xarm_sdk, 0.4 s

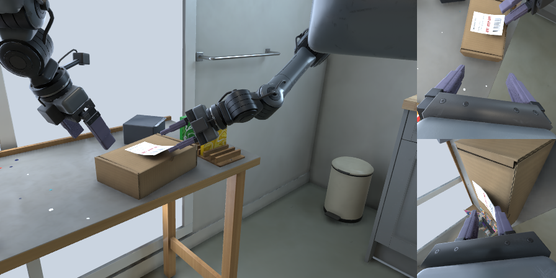R 460 -31 107, 74 48 -48, -54 0 -84, 38. L 497 179 173, 0 -50 -87, -100 1 0, 94. Base. Camera -47 564 410, 51 -78 -36, -83 -55 3
right.set_servo_cartesian([459.6, -31.5, 107.4, -119.5, 15.0, -65.1])
right.set_gripper_position(345)
left.set_servo_cartesian([497.3, 178.9, 172.9, -179.8, -30.1, -90.4])
left.set_gripper_position(850)
base.move(0.0, 0.0, 0.0)

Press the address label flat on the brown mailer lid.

right.set_servo_cartesian([447.0, -13.3, 111.1, -131.2, 15.9, -72.5])
left.set_servo_cartesian([497.1, 179.0, 172.9, -179.8, -30.1, -90.4])
